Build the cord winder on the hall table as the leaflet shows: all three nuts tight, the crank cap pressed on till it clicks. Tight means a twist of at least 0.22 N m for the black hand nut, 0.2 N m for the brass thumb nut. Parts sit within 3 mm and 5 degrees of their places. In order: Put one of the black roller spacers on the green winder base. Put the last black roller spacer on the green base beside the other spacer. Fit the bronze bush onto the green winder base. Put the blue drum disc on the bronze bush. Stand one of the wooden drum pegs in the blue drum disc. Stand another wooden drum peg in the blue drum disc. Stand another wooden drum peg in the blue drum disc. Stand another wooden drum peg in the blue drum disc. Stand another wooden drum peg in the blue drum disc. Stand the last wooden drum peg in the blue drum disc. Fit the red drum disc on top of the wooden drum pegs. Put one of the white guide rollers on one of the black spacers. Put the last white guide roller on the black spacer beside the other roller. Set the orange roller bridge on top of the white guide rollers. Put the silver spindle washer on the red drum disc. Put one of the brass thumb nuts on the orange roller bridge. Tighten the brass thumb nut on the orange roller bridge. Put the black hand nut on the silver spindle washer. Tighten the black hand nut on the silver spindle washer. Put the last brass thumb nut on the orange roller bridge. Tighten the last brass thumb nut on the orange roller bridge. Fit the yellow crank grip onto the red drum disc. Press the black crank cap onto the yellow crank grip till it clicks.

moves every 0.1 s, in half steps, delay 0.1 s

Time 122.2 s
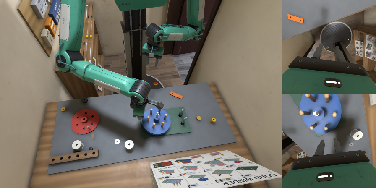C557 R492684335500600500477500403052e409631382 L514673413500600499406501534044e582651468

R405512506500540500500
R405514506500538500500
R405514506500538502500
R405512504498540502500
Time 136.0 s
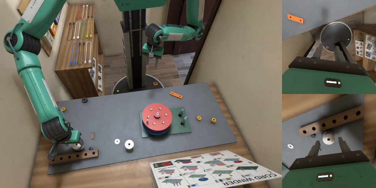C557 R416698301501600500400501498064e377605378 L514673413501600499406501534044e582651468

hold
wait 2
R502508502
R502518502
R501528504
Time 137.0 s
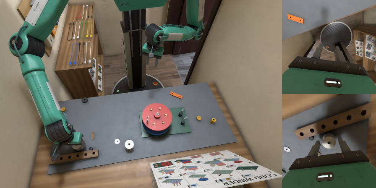C557 R416706301501600500400501498064e380609377 L514673413501600499406501534044e583651468

hold
hold
R500496502500500502468
hold
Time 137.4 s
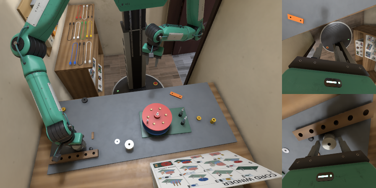C557 R416707301501600500400501498064e381609377 L514673413501600499406501534044e582651468

hold
hold
hold
hold
R502480502
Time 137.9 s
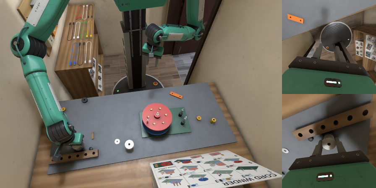C557 R416707301500600500400500498044e381609377 L514673413501600499406501534044e582651468

R504462502
R512446503
R527444509
R551450514
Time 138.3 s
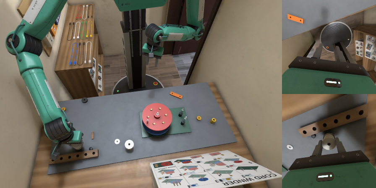C557 R418697302500600500400500498044e377605377 L514673413501600499406501534044e582651468

R574460519
R592464521500500500500
R602466525
R602466525
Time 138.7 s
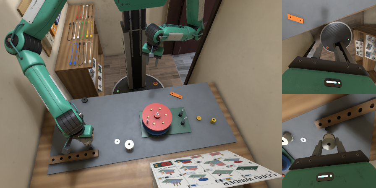C557 R436690306500600500400500498044e380606375 L514673413501600499406501534044e583651468

R600466524
R602464525
R604464525
R604464525
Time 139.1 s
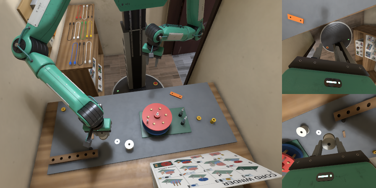C557 R457683311500600500400500498044e388608371 L514673413501600499406501534044e582651468

R601466527
R601466527
R602466525
R604464525
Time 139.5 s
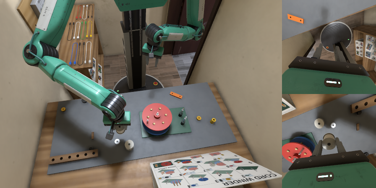C557 R479676316500600500400500498044e400611365 L514673413501600499406501534044e582651468

R602466525
R601470527
R602474525
R606482525
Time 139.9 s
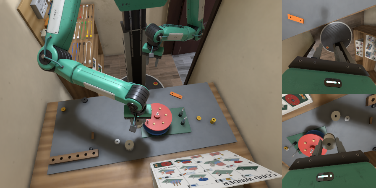C557 R500670321500600500400500498044e416612361 L514673413501600499406501534044e582651468

R606492525
R604504525
R601514527
R603518527
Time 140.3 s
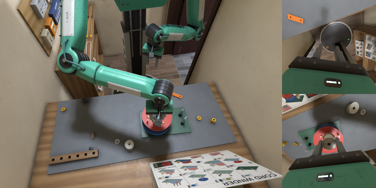C557 R522671326499600500400499498044e435614359 L515673413501600499406501534044e582651468

R604518525
R602520525
R598520524
R588518523
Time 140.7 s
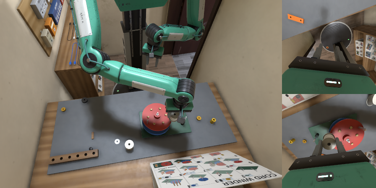C557 R544676331499600500400499498044e457614362 L515673413500600499406501534044e582651468

R576516520
R555514515
R537510511
R517504506
